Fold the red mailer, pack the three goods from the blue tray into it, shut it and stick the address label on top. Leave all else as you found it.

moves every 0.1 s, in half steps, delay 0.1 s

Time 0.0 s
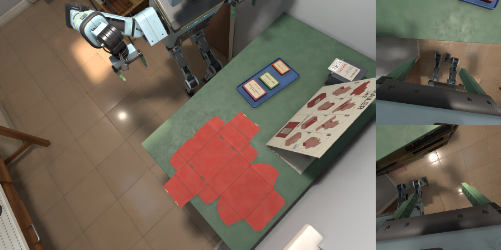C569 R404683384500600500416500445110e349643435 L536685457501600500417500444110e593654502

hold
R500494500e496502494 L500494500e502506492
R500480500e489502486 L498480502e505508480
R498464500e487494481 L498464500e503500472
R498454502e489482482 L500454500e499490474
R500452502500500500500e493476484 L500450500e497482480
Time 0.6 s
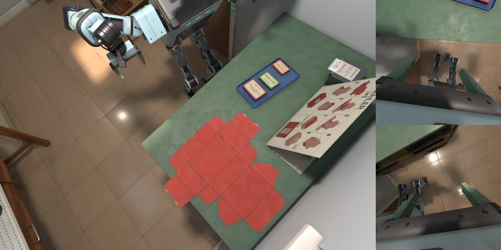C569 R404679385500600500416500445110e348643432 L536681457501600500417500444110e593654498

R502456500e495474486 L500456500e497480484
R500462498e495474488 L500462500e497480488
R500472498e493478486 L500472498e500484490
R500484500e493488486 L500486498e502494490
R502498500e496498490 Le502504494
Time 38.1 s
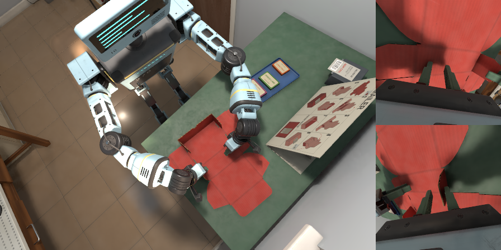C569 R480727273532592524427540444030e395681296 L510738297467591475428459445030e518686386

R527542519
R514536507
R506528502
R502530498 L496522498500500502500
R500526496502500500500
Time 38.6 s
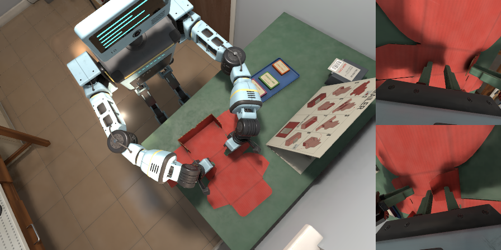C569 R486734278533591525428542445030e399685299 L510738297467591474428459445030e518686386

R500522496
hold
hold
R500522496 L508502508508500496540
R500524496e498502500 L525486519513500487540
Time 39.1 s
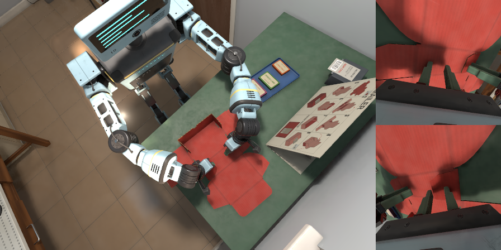C569 R486735278534591526428542445029e400686299 L510738297468591474427459445031e518686386

L543482530515498481540
L547480530515498481500
L548494532515500481500
L548510532515500481500
R500524496 L548522532515500481500
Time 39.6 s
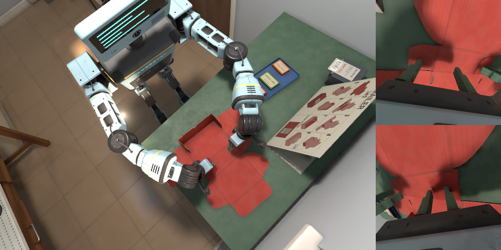C569 R486735278534591526428543445029e400685299 L521734306485598488422480440080e520680388

L541528526513500483500e502494502
L525528515510500490500
L504522500
L485516487
L479506479
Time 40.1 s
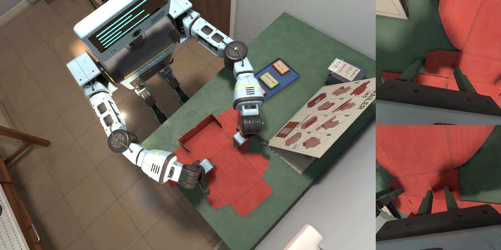C569 R486735278534591526428542445029e400685299 L527740311495600496421493439080e520680388

L483504483
L489500486
L489494488
L489488488
L489482488
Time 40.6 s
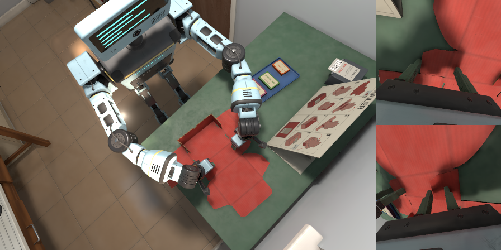C569 R486735278533591525428542445029e400685299 L526739309496600497422495438081e518680386

L487478489
L485474487
L483472485
L479472483
L485482489496500506460
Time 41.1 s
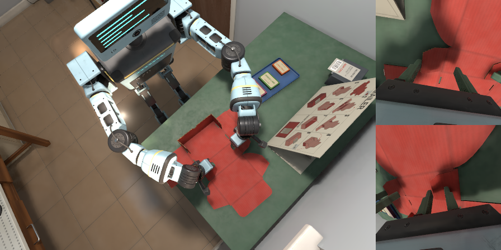C569 R486735278533591525428542445029e400685299 L524732308496600497421495438081e517677385

L525514517487500519460
L560544543476500533460e580540586
L546546532472500539468
L512522503472500535500
L487498485483500521500
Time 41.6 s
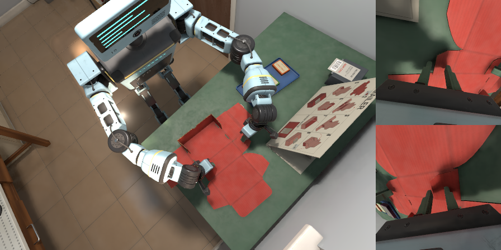C569 R486735278533591525428542445029e400685299 L531736313474594480426467442030e528682397

L481480481496500506500
L473464475502500498500
L465462470504500496500
L456470464502500500500
L452484460498500504500
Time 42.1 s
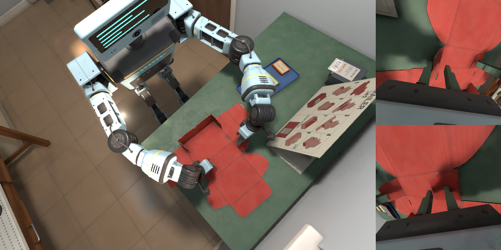C569 R486735278534591525428542445029e400685299 L525730309470593477427462443030e527681396

L452502460496500506500
L456516462496500504500e477504475
L467532470498500502500
L475538477498500502500
L487536487
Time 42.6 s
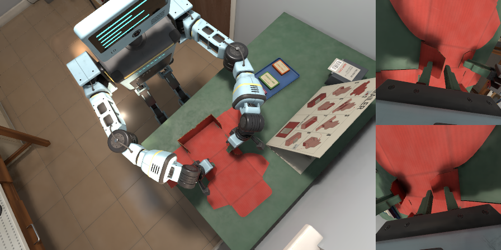C569 R486735278534591525428542445029e400685299 L512731299467591474428458444030e520682388

L496526492
L500524496
L502526498
L504518500
L504516500
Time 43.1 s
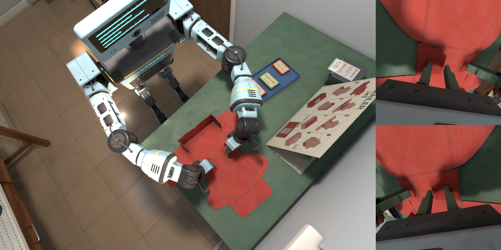C569 R486735278534591525428542445029e400685299 L511736297467591474429458444029e519685387

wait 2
R502494498 L508486502
R500464494498500502500 L514460507504500496500
R483454483479500515500 L529454519509500476500
R465466472459500528500 L536468532516498453540e508444504
R466490466453502532500 L528492541519496445540e506448504
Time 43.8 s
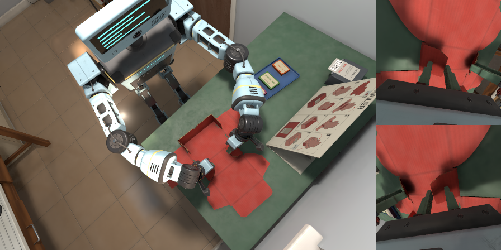C569 R485730276529594519426535442030e399680298 L514731299474594477426465443030e520681388

R480508461455504530500 L510512546520496449540
R491510474473502519500 L477522555510496467540
R496502490490502506500 L447522563499498486535
R496500498 L429522571494500494500
R498500500500500500494 L423524576494502496500e530500539
